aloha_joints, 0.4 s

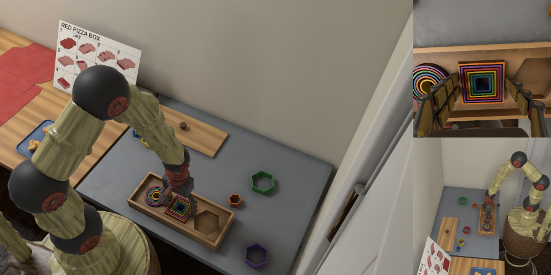R joints 26 -6 49 119 0 18 -17, 328 -142 45, 0 0 -100, -16 -99 0, 87. Torso joints 266. Base. Camera -272 -452 1253, 59 21 -78, 34 -94 0
[0.449, -0.097, 0.852, 2.074, 0.005, 0.313, -0.293, 0.66, 0.266, 0.000, 0.000, 0.000]

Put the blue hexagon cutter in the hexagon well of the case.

[0.402, -0.149, 0.792, 2.097, 0.003, 0.403, -0.223, 0.66, 0.266, 0.000, 0.000, 0.000]
